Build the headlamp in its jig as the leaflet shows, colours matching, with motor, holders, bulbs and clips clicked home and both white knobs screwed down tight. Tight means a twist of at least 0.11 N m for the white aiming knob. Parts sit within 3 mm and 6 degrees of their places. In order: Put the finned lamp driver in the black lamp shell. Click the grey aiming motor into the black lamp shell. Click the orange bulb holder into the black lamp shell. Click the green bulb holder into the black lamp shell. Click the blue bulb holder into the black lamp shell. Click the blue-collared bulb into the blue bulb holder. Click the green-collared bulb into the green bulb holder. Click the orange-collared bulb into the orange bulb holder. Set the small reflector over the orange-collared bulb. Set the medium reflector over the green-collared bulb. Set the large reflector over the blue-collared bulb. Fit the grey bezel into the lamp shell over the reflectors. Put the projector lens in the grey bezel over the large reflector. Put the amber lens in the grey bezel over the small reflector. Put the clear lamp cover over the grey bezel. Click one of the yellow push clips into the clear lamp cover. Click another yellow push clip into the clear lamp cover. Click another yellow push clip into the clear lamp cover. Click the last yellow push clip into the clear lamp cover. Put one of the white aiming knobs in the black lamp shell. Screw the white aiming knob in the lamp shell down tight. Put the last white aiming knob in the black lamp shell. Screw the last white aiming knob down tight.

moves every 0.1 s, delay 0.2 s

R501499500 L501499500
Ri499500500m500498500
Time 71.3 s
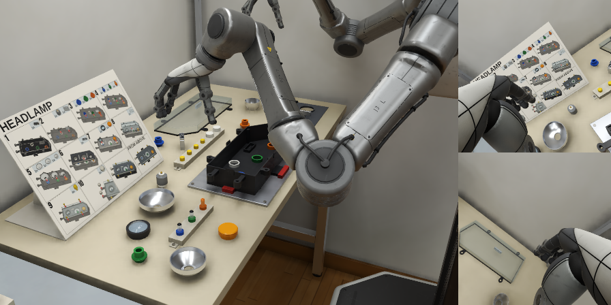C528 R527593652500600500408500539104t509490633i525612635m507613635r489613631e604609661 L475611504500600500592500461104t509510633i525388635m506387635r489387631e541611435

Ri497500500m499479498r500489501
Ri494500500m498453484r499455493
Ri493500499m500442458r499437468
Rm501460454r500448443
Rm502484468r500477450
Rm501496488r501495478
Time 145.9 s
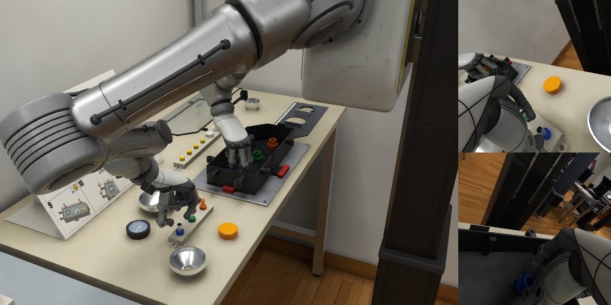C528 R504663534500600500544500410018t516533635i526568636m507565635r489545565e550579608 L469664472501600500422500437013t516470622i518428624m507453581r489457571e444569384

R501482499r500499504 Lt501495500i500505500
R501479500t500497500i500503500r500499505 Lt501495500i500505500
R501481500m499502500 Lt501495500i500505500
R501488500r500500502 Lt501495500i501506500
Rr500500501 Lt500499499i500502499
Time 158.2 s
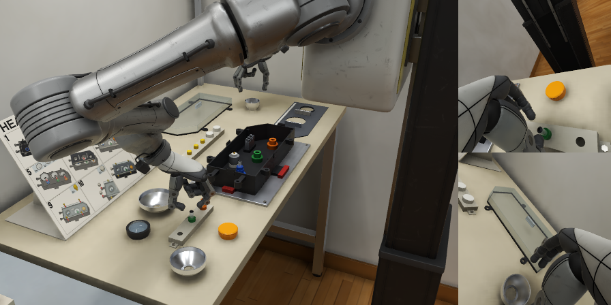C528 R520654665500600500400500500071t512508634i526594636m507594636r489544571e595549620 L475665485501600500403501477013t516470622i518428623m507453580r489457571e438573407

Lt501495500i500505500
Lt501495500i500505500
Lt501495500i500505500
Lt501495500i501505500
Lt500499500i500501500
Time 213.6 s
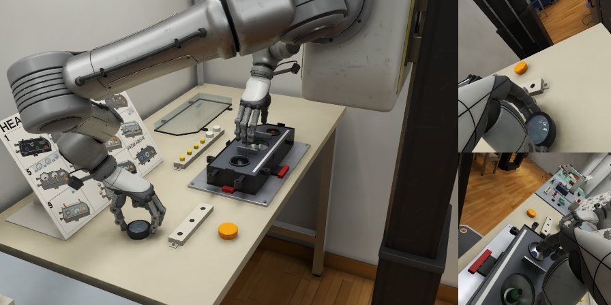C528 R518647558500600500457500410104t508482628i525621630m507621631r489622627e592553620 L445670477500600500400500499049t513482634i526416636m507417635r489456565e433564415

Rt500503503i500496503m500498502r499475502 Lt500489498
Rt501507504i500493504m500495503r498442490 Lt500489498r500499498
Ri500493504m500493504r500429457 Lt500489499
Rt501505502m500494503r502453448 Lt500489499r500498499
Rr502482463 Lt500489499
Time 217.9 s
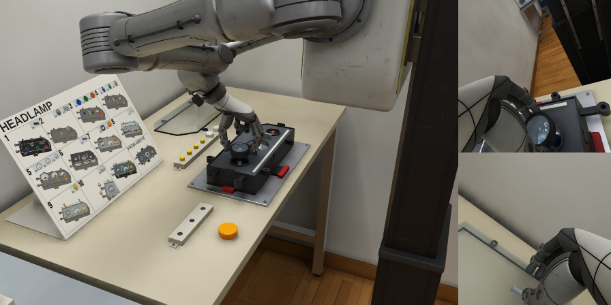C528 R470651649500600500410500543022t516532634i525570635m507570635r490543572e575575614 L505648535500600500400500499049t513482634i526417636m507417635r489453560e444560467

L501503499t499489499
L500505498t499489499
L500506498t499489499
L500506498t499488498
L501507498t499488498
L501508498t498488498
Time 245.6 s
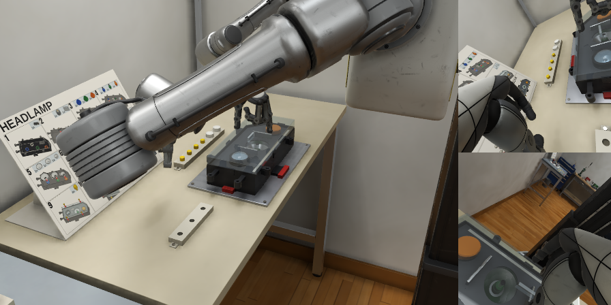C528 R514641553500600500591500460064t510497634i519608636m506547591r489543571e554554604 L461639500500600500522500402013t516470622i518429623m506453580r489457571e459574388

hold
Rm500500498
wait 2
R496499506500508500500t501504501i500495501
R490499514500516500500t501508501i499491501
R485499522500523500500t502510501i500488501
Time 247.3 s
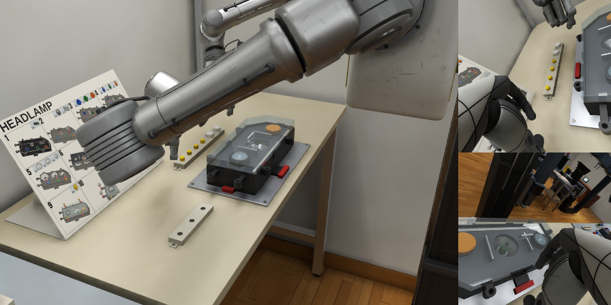C528 R495640578500600500518500402026t515521622i517578624m507547580r489543571e565552609 L463645521501600499522499402013t516470622i518429623m506453580r489457571e459581409

R480498527501531500500t500503500i500497500 L506512550
R480498527501531500500t499497500i500497500 L506512550
R480498526501531501500t500501499i501495498m500500499r500500499 L506511549
R480498526501532501500t500503500i500500499m500500501r501500500 L505510545
R480498526501532501500t500505499i500498499m500501500e500497500 L505509539
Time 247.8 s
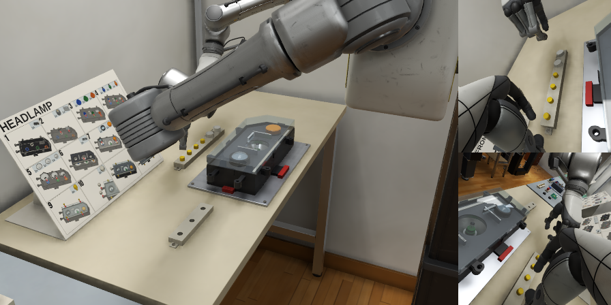C528 R483640595501600500458500409018t515525622i518571624m507547580r489543571e569551610 L466653550500600499523499403013t516470622i518429623m506453580r489457571e467586441

R479498526501531501500t501507499i501495499m500500497r500501497e497495499 L504506529
R480498525501530501500t500501500i500501501m500500501r499500500e495495499 L502504520
R483498520501525501500m500500501e493496499 L501502509
R488498513501518501500m500500502e493496499
R494498506501510501500
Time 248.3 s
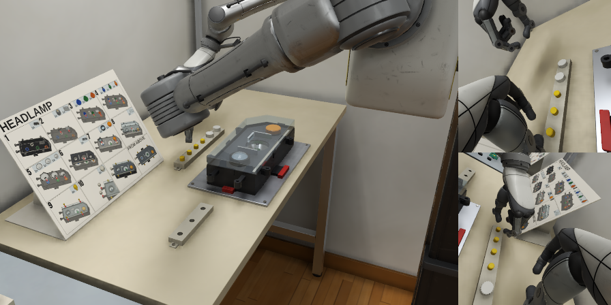C528 R473639609501600499416500445011t517531622i518569623m507547579r489544570e568548610 L468657567500600500523500403013t516470622i518429623m506453580r489457571e475585456

hold
R501499498
hold
hold
hold
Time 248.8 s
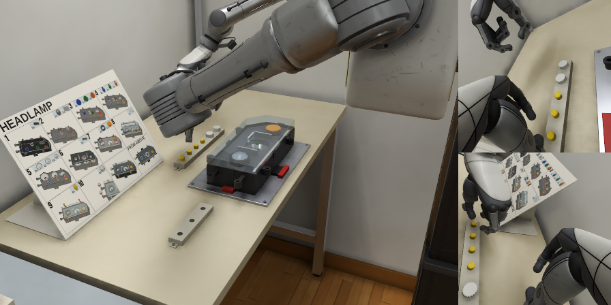C528 R470639612500600500410500456014t516530622i518571624m507547580r489543571e568547611 L468657568500600500523500403013t516470622i518429623m506453580r489457571e475586456

R500499497
hold
hold
R501498498
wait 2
L500507499
L500515499
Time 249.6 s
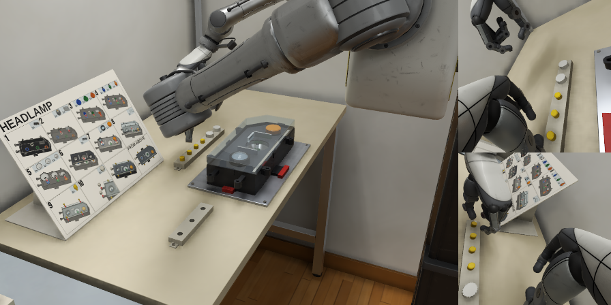C528 R470639612500600500410500456014t516530622i518571624m507547580r489543571e568547611 L468657568500600500523500403013t516470622i518429623m506453580r489457571e475586456

L501521499
L502522499t500499500i500501500
L501520498t501495500i500504500
L501515498
L501507498t501495500i500504500
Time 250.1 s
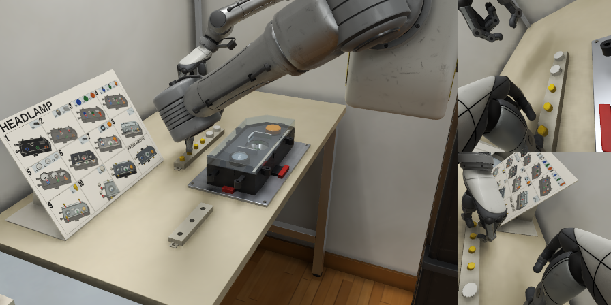C528 R470639612500600500410500456014t516530622i518571624m507547580r489543571e568547611 L468667568500600500523500403011t516469622i518430623m506453580r489457571e480590458

Lt501495500i501505500
Lt501495500
L501499499t501495500i501505500
Lt500499499i500501499
Lt500497499i500504498m500500499r500500498
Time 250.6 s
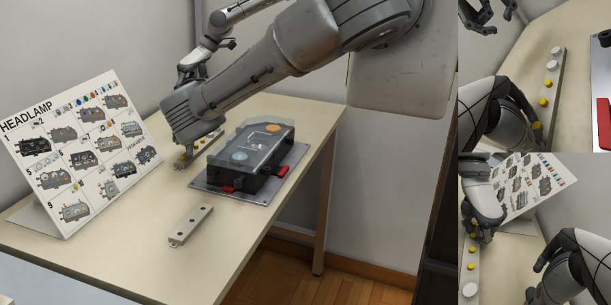C528 R470639612500600500410500456014t516530622i518571624m507547580r489543571e568547611 L468669568500600500523500403002t518462622i519435624m506453580r489457571e482591459

Lt500495498i500506497m501500496r500500497
Lr500500497
Lt500494498m500500497r500500497
Lt500494498i501505498m500500497r500500497
Lt500494498m500500497r500500497
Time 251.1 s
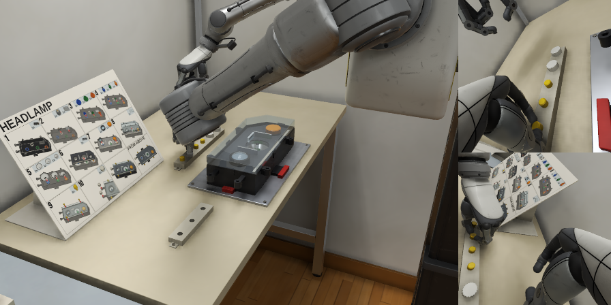C528 R470639612500600500410500456014t516530622i518571624m507547580r489543571e568547611 L468669568500600500523500403001t518462622i519436623m507453576r489457568e482591459

Lt500495498m500500497r500500497
Lt500495498m500500497r500499497
L501498498
Lt500495499m500500497r500499497
hold
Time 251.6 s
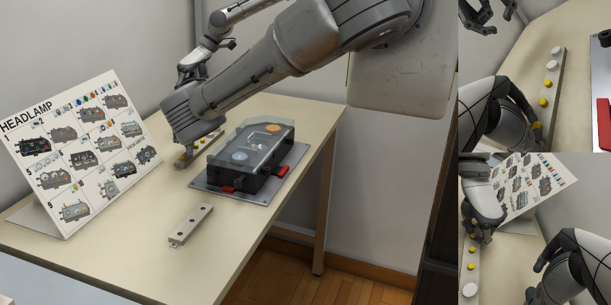C528 R470639612500600500410500456014t516530622i518571624m507547580r489543571e568547611 L468669568500600500523500403001t518462622i519436623m507453571r489456563e482591459

L501499498
Lt500494498m500499499r500498499
L501495498
L501488498e493492502
L501481498500501500500
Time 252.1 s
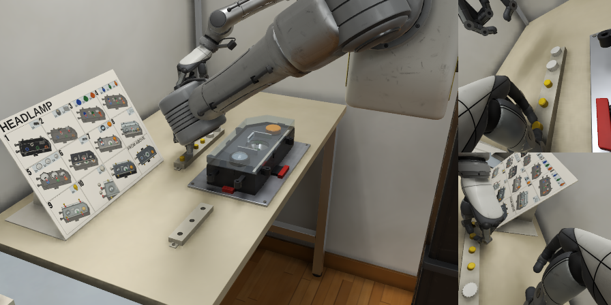C528 R470639612500600500410500456014t516530622i518571624m507547580r489543571e568547611 L468669568500600500523500403002t518462622i519436623m507452569r489454560e481591459

L501477497500504500500
L505474493500510499500
L508471485500515500500
L513473477500518500500
L516478471499519499500
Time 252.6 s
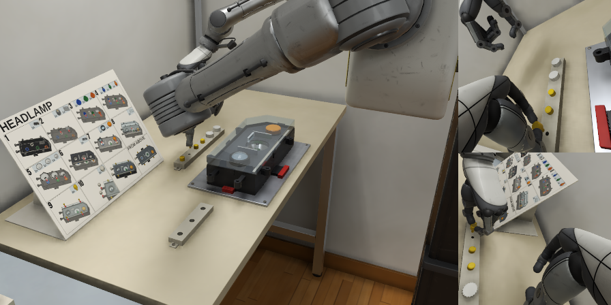C528 R470639612500600500410500456014t516530622i518571624m507547580r489543571e568547611 L470657565499600501511501401002t518462622i519436623m507452568r489453560e472583454

L518483468499520499500
L519486467499520499500
L520489466499520499500
L520491466499519499500e482474485
L518493469499517499500
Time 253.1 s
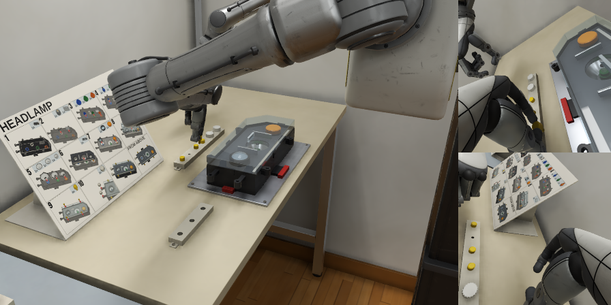C528 R470639612500600500410500456014t516530622i518571624m507547580r489543571e568547611 L478649550499600501477500403002t518462622i519436623m507452568r489453560e460573442

L513494476499514499500
L509497484499509499500
L505498492
L502499497500501499500
hold
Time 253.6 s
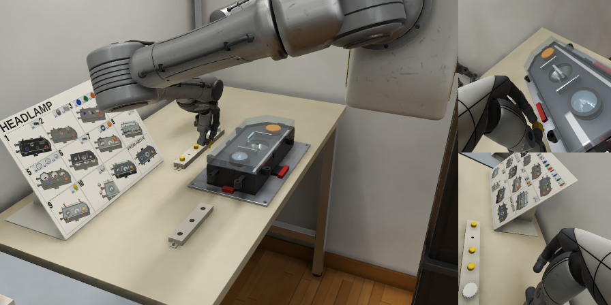C528 R470639612500600500410500456014t516530622i518571624m507547580r489543571e568547611 L484647540499600500458500409002t518462622i519436623m507452568r489453560e456566437

hold
L501506497t500495498m500499499
L501512497t500495498
L501513497t500495498
L500510498t500495498
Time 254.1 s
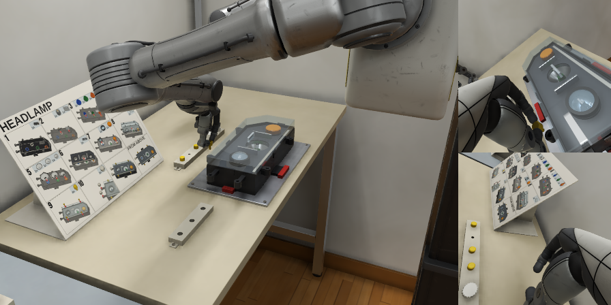C528 R470639612500600500410500456014t516530622i518571624m507547580r489543571e568547611 L484649540500600500457500410002t518462622i519436623m507451568r489453560e456567437

L500507498t500495498
L501504499t500495498
L501502499t500495498
L501501500t500495498
Lt500495498
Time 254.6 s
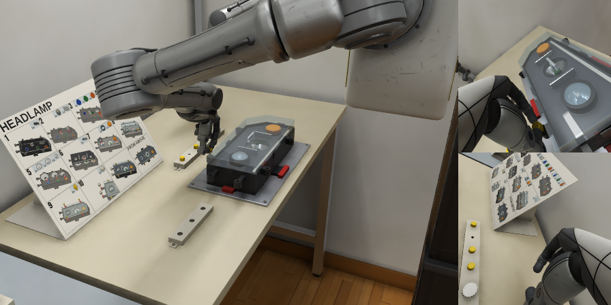C528 R470639612500600500410500456014t516530622i518571624m507547580r489543571e568547611 L484653540500600500457500410002t518462622i519436623m507451568r489453560e457569437

L501501499t500495499
Lt500495499
Lt500495499
Lt500494498
Lt500494498
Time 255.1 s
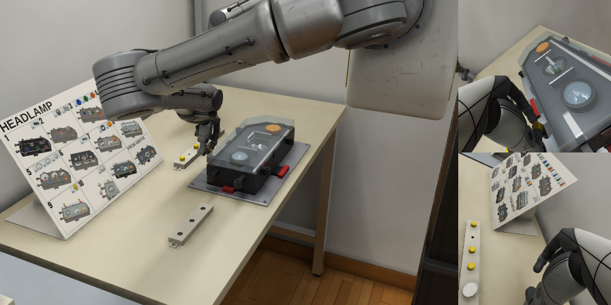C528 R470639612500600500410500456014t516530622i518571624m507547580r489543571e568547611 L484654540500600500457500410002t518462622i519436623m507451568r489453560e457570438

Lt500492497i501507497m500500501r500500501
L500503498t501484494i503515493m500501502r500501502
L501507498t502476489i505522487r500501501
L501509498t502476489i505523486
L501508499t502476489m500499499r500499499
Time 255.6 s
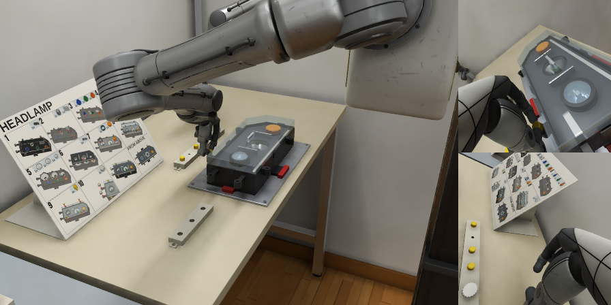C528 R470639612500600500410500456014t516530622i518571624m507547580r489543571e568547611 L484655540500600500457500410000t518461622i519437623m507452569r489454562e458571438

L501510498t502476489
L501512498t502475490
L501512498t503475490m500500499
Lt503475491
Lt503475490r500500499
